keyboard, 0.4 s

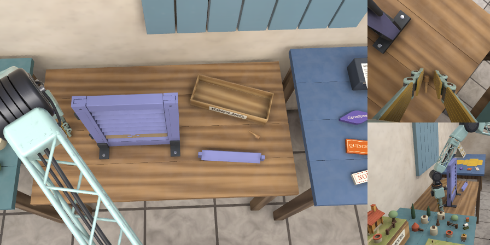R -506 1399 506, 6 99 -10, -85 0 -53, 32. Camera 1428, 0 93 37, 100 0 0

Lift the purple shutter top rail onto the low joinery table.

> d2 r45 s1 e3
